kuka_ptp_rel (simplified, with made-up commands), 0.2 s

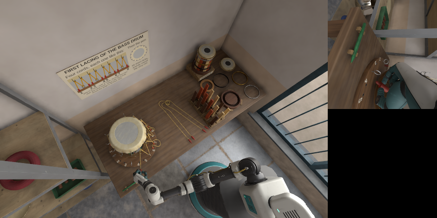R joints 53 -4 47 -57 -70 10, 667 -337 101, -21 -72 -66, 96 -28 -1, 3, tips 19 33 107, 19 57 107, 7 45 62, -10 43 56, -22 42 51. Torso joints 248. Base. Camera 560 -251 1405, -12 -36 -92, -97 25 3

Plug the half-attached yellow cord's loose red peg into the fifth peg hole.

PTP_REL {A1 0.03, A2 0.03, A3 -6.98, A4 -5.97, A5 2.42, A6 5.47}
GRIP(0.0)
